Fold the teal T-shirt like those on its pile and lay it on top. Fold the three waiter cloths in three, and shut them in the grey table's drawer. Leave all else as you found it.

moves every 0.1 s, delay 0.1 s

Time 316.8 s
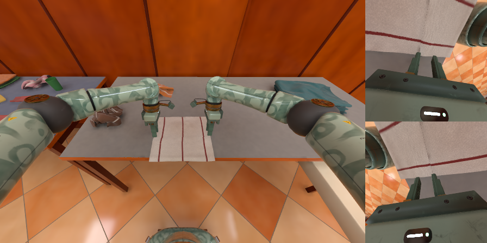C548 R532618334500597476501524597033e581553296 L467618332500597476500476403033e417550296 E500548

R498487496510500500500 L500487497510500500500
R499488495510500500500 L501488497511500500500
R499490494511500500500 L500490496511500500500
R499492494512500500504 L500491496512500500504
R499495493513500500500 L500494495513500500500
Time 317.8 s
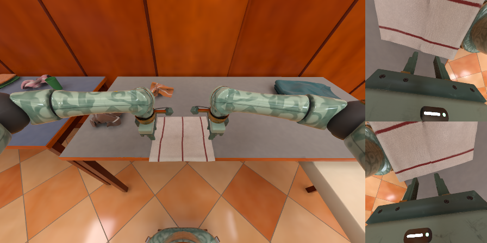C548 R531612325500598519501481598041e599550289 L467613325500598520500520402041e401544290 E500548

R499501475515500500500 L501501476515500500500
R500501474515500499503 L500501474515500500503
R500502473515501499500 L500502473516500500500
R499502472516501499500 L500502473516500500500
R499503473516500500500 L501502474516500500500
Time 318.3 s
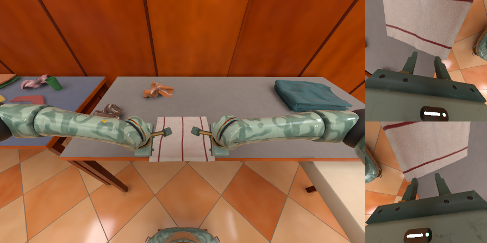C548 R531613311501589546501454589044e602553286 L467614312500589546500546411044e397547287 E500548

R500503475516500500500 L501502476516500500500
R500503478515500500500 L501503478515500500500
R500503482515500499503 L500503482515500500503
R500503486516500499500 L500503486516500500500
R500504489516500500500 L500504488516500500500
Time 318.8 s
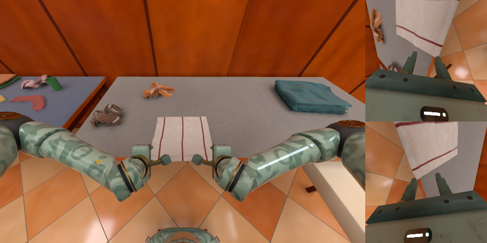C548 R531615301500572569501431572047e599564285 L467615302500572569500569428047e401558287 E500548

R500506491515500500500 L500506490515500500500
R500508491514501499500 L500507492515500500500
R500510492514501499500 L500509493514500500500
R500511493514500500500 L500511492514500500500
R500512494514500500500 L500512493513500500500e503529483
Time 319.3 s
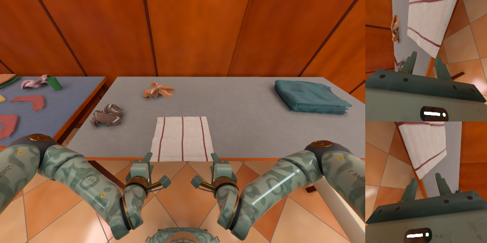C548 R531619297501550587501413550047e595578279 L467620297500549587500587451047e404574282 E500548

R501513495513500500500e497521485 L500513494513500500500e501528481
R500513495512500500500e498521483 L500513495512500500500e501524481
R500513495511500499500e499519484 L500513495511500500500e502521483
R500513496510500499500e497516487 L500512497510500500500e503517486
R500512498509500500500e497513489 L500512497510500500500e504515488
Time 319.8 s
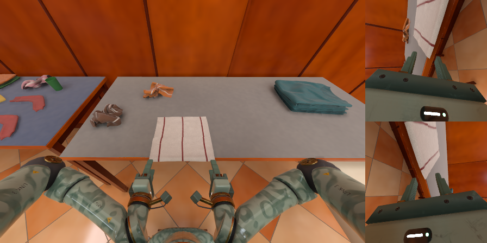C548 R530626295501532595500405532047e594588271 L467626295500532595500595468047e405586273 E500548

R500511499509500500500e497511490 L500511498509500500500e504513490
R500510498508500500500e497510491 L500511498508500500500e504511490
R500509498507500500500e497509492 L500510499507500500500e503510491
R500508499506499500500e498508493 L500508499506500500500e503508492
R500505499504499500500e499505496
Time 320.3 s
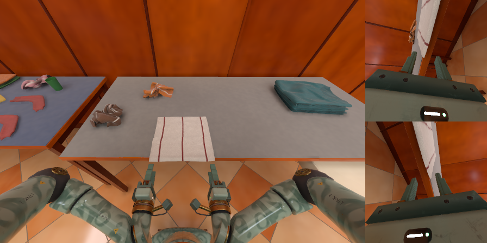C548 R530631294501518598500402518047e592594266 L467632295500518598500598482047e407592268 E500548

L500501499
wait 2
L500500500
hold
R501501501 L500500501
R501501501500501500500
hold
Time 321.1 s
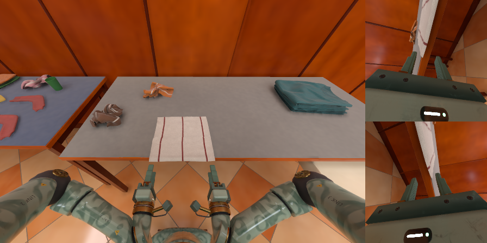C548 R531632294500518598501402518047e592594266 L467632295500518598500598482047e407593267 E500548

hold
R500499508 L499499507501500500500
R501498517500500500497e503492506 L499499516501500500497e497494504
R501498522e503490509 L500498521
R501498521500500500495 L500498521500500500496
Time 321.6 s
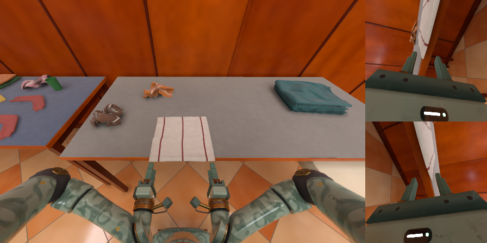C548 R531632299501518598501402518044e592592268 L467632299500517599500599483044e406591269 E500548

R500498518 L500498518
R500498514500499500492 L500498514500500500492
R500498507 L500498507
R500498502500500500492 L500498502500500500492
L500499499
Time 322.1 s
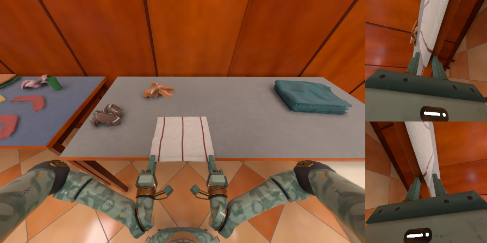C548 R531631306501517598501402517024e592589272 L467631306500517599500599483024e406588272 E500548

R500499499 L500499498
R500499499
R500499499500500500492 L500499499500500500492
R500499499
hold
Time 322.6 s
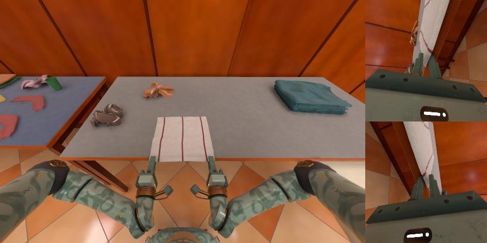C548 R531631306501518598501402518016e592589272 L467631306500517599500599483016e406588272 E500548

hold
R500500499500500500493 L500500499500500500494
R500501499 L500501499
R500501499500500500497 L500501499500500500497
R500502499 L500502499
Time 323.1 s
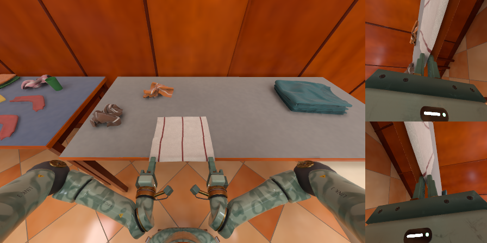C548 R531631306501518598501402518003e592589271 L467631306500517599500599483004e406588272 E500548

R500503499 L500502499500500500495
R500504498 L500502499
hold
hold
hold
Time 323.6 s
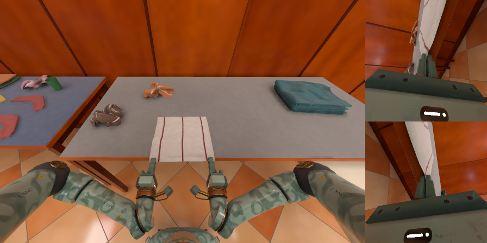C548 R531631306501516599501401516003e592589271 L467632306500516599500599484003e407589272 E500548

L500501500
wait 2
R500499497497500500500 L500496499498500500500
R500493496496500500500 L500491498497501500500
R500487497496500500500 L500486498497500500500
R500484498497500500500 L500483499497500500500
R500482499495500500500 L500482500496500500500
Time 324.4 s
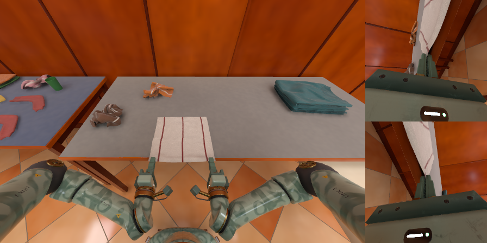C548 R531627304501520598500402520003e595588271 L467628305500520598500598480003e404586272 E500548

R499481501494500500500e506488507 L500480501494500500500e493487507
R500479503492500500500 L499479503492500500500
R500478505492500500500 L500478505492500500500
R500476506491500501500 L500477507491500501500
R500475507491500501500 L500475508491499500500
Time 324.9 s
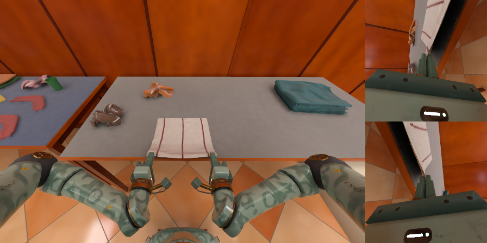C548 R531617306501533594500406533003e599581274 L467617306500532595500595468003e400579276 E500548

R500473509491500500500e507482509 L500473509490500500500e493480509
R500473510490500500500e506481510 L500473509490500500500e494478510
R500472511489500500500e505480510 L500472510489500500500e494477510
R500471510489500500500e505481509 L499472511489499500500e495478508
R500470509490500500500e503480509 L500471511489500500500e496477509
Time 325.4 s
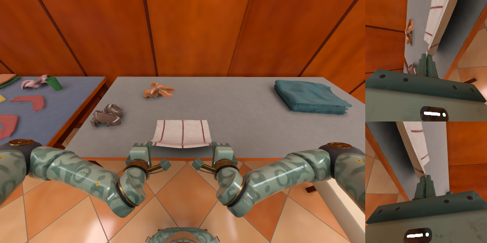C548 R531602311501552586501414552003e602571279 L467602312500551586500586449003e396568280 E500548

R500470509490500500500 L501471511490500500500e498475510
R500470508490500500500 L501471509490500500500
R500470508490500500500 L499470507490500500500
R500471507491500500500 L499470506490500500500
R500471507491500501500 L499470506491500500500
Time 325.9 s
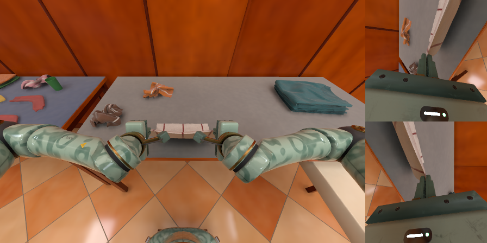C548 R531588315501565576500424565003e602559284 L467588316500564576500576436002e395554285 E500548

R500472507491500501500 L500471507491500500500
R500472507491500500500 L500472506491500500500
R500473506491500500500 L500474506491500500500
R500474505492500500500 L500474506492500500500
R501475505493500500500 L500475506492500500500
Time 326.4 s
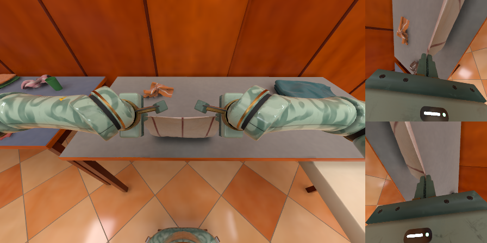C548 R531572320500577564501436577003e602545287 L467572320500577564500564423002e395540287 E500548

R500476505493500500500 L500477505493500500500
R500478505493500500500 L500478504493500500500
R500480504494500500500 L500480504494500500500
R500482504494500500500 L500481504495500500500
R500483503495500500500 L500483503495500500500
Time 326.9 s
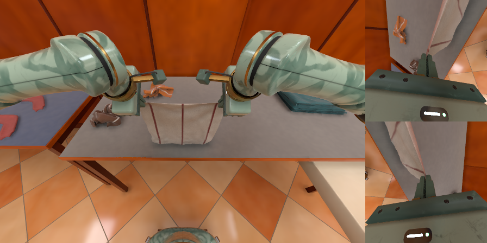C548 R531561322500584554501446584003e601534288 L467561323500584555500555416002e396531287 E500548

R500484503496500500500 L500485503495500500500
R500487502497500500500 L500488502496500500500
R500492501498500500500 L500492501
R500497500
hold
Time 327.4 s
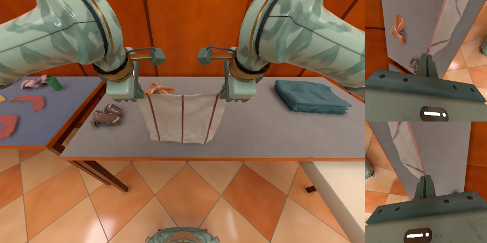C548 R531556323500587550501450587003e600530289 L467556324500586550500550414002e397527287 E500548

hold
hold
hold
B498497500
B493492500
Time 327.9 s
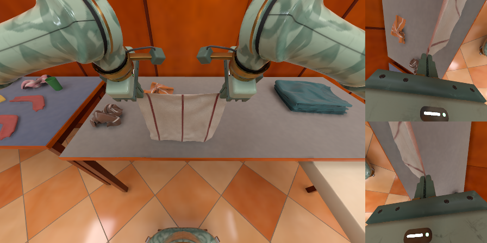C548 R531556323500587550501450587003e600530288 L467556324500586550500550414002e398527287 E500548

B487486500
B481480500
B476474500
B472469500
B469465500
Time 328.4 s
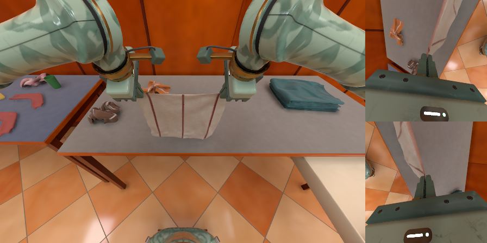C548 R531556323501587550501450587003e602530287 L467556324500586550500550414002e399527286 E500548

B466462500
B464459500
B462458500
B462457500
B462458500
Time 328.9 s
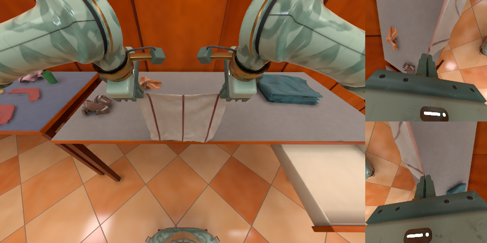C548 R531556323500587550501450587003e602530286 L467556324500586550500550414002e400527285 E500548

B464460500
B467463500
B470466500
B473471500
B478476500
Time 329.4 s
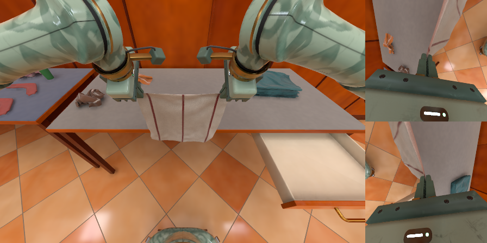C548 R531556323500587550501450587003e601530287 L467556324500586550500550414002e399527286 E500548

B483481500
B489487500
L499500501499500500500 B494493500
B498496500
B500494500
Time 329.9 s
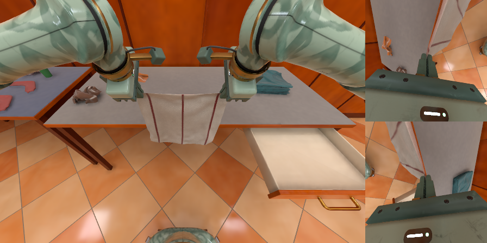C548 R531556323500587550501450587003e600530289 L467556324500587550500550413002e397527287 E500548

B500488500
B500480500
B500474500
B500468500
B499463500
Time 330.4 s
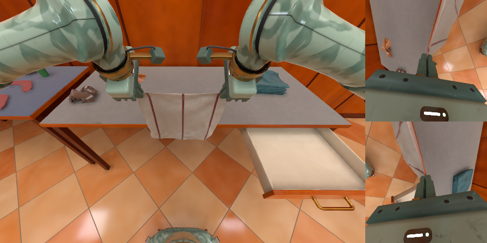C548 R531556323501587550501450587003e602530289 L467556324500587550500550413002e399527287 E500548

L501500499 B499457500
B499452500
B499448500
B499444500
B499441500
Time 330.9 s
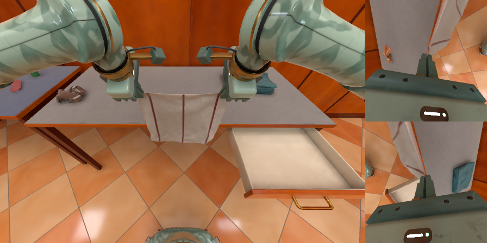C548 R531556323501587550501450587003e603530288 L467556324500587550500550413002e401527287 E500548

B499438501
B499436501
B499434500
B499433500
B499432500
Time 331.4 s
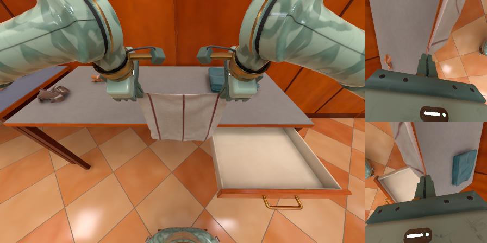C548 R531556323501587550501450587003e604530289 L467556324500587550500550413002e401527287 E500548

B499432500
B499433500
B499435500
B499437500
B499440500
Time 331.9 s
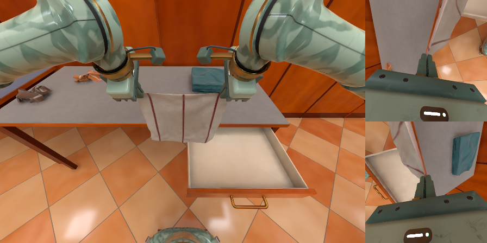C548 R531556323500587550501450587003e603530288 L467556324500587550500550413002e401527287 E500548

B499443500
B499447500
B499451500
B499456500
B499461500
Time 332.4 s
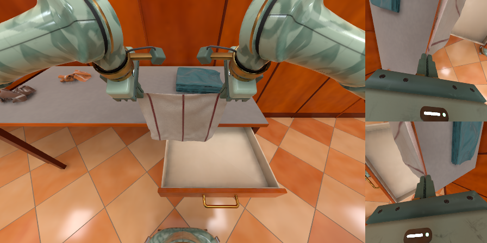C548 R531556323500587550501450587003e602530289 L467556324500587550500550413002e399527287 E500548

B500466501
B500472501
B500478500
B499485499
B500491500
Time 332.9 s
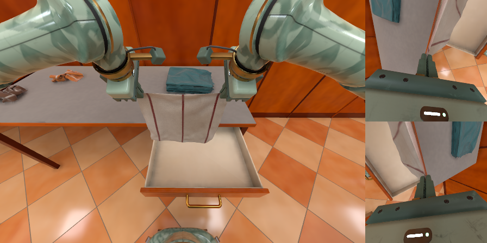C548 R531556323500587550501450587003e600530288 L467556324500587550500550413002e398527287 E500548

hold
hold
hold
hold
hold
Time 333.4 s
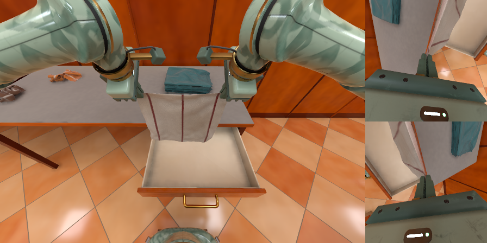C548 R531556323500587550501450587003e600530289 L467556324500587550500550413002e398527287 E500548

hold
hold
hold
hold
hold
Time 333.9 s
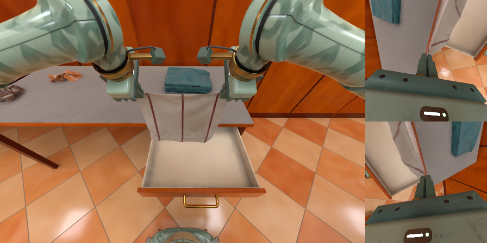C548 R531556323500587550501450587003e600530289 L467556324500587550500550413002e397527287 E500548

hold
hold
R500500499 L500500499
R500505500e503492498 L500505500e498495498
R500514501e506488497 L500514501e496494498
R500522501499500500500e507492498 L500523501499500500500e496498500
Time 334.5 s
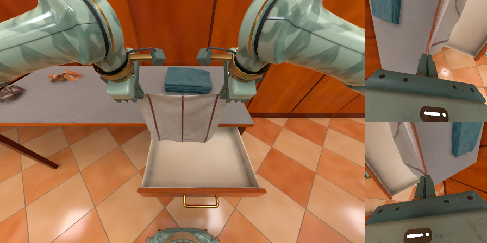C548 R531557323501587550501450587003e601525287 L467557323500587550500550413002e397523286 E500548

R500527501e505499500 L500528501e496505501
R500524500e504502500 L500524500e497506502
R499519498e503504501 L500519499e497506502
R500516498e502504502 L500516498e498506502
R500515499e502503501 L500515499e498505502
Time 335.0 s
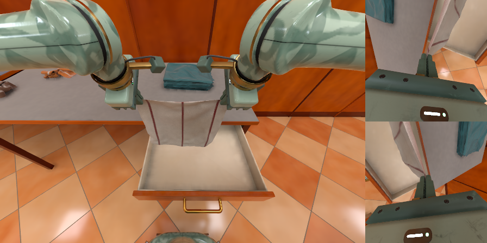C548 R531558317501587549501451587003e603515282 L467559318500587549500549413002e395515282 E500548

R500510498500500500500e501499499 L500510498500500500500e499502501
R500502498501500500500e501494497 L500502498e499496497
L500498497e500496498
hold
hold
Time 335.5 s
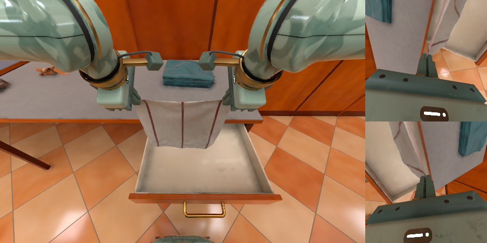C548 R531555314501587550501450587003e603509278 L467555314500587549500549413002e395510278 E500548

R500500499
hold
hold
hold
hold
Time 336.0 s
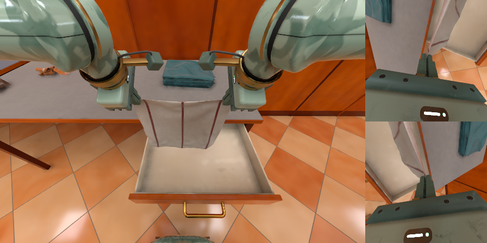C548 R531555314501587550501450587003e603509278 L467556315500587549500549413002e395510278 E500548

hold
hold
hold
hold
hold
